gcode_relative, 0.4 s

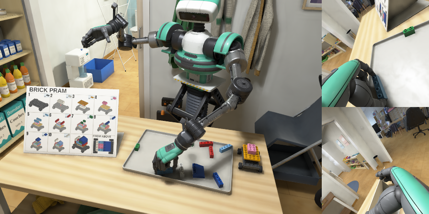R 569 -209 436, 65 68 -34, 71 -70 -3, 96, tips 15 -12 123, 21 106 124, 4 106 125, -13 107 122, -28 104 102. L 650 311 26, 0 -1 -100, -78 62 0, 38, tips 15 -10 124, 14 -82 125, 7 -44 70, -10 -40 62, -21 -39 56. Camera 1230 801 732, -65 -58 -48, -67 74 2

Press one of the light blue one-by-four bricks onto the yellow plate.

T2 G91 G1 X-3.2 Y2.7 Z25.3 A0.0 B0.0 C0.7 S22.7
T2 M100 (middle) 0.0 -0.1 -4.1
T2 M100 (ring) 0.1 -0.5 -2.7
T2 M100 (little) -0.1 -0.5 -2.8
